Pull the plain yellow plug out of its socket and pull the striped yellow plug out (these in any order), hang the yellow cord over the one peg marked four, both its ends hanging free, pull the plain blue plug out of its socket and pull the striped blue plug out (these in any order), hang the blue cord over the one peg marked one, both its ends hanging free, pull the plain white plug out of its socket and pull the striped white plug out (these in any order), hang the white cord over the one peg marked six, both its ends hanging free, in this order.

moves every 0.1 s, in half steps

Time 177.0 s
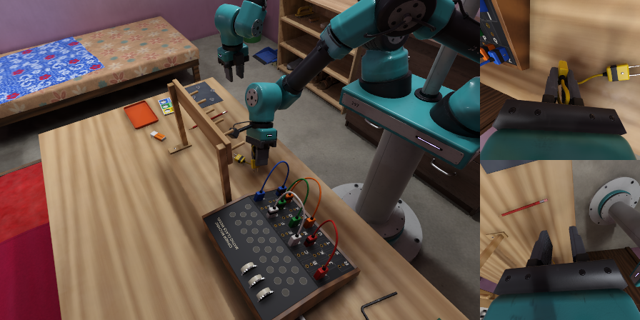C545 R486635490500600500587500550032 L504661404493586450455542579011

L527528458
L523526463
L514516479
L504506495
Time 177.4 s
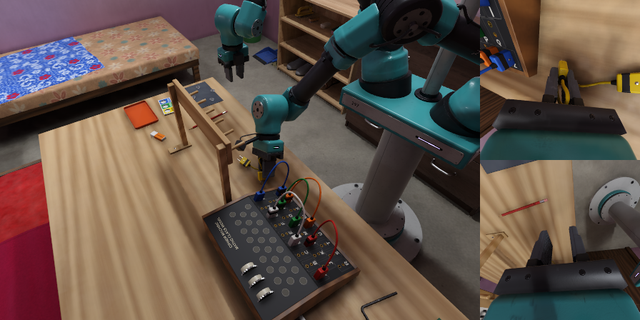C545 R486635490500600500587500550032 L508665398494586449455543578011

hold
hold
hold
hold
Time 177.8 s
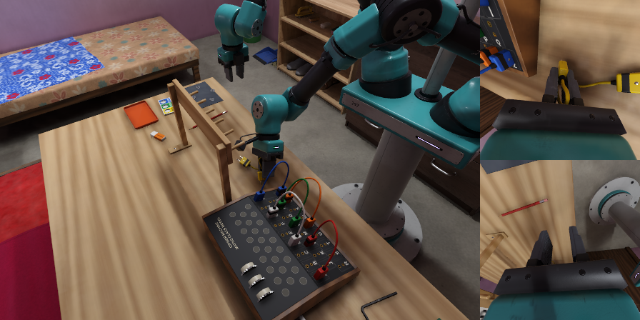C545 R486635490500600500587500550032 L508665398494586449455543578011

L500500500500500500513
hold
hold
hold
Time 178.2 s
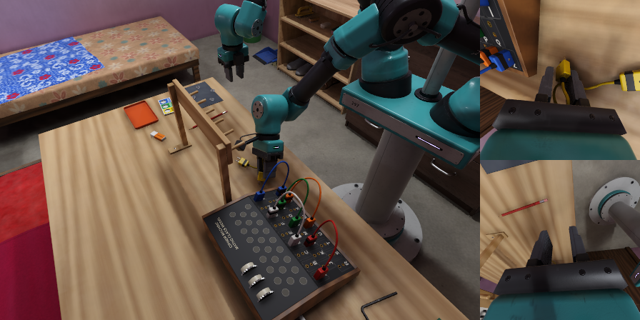C545 R486635490500600500587500550032 L508665398494586449455543578024

L500488506
L501466519
L503444534
L504424545
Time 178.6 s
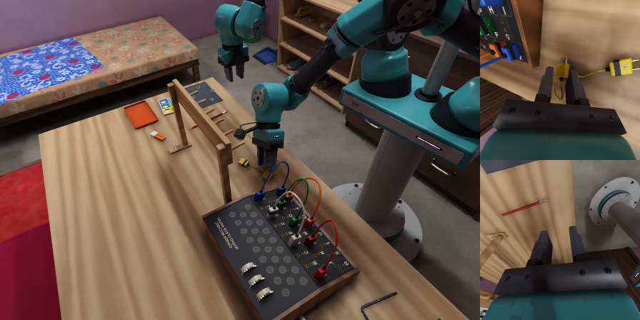C545 R486635490500600500587500550032 L509656403494586449455543578024

L508412546502500501500
L514404539505500504500
L520408516512500508500
L528420483523500513500
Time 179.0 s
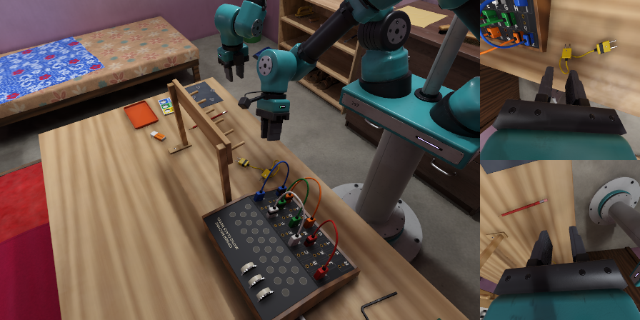C545 R486635490500600500587500550032 L512636409489589455454535581024

L534434453531500515500
L540444441532500517500
L548456434530500519500
L559470429526500518500
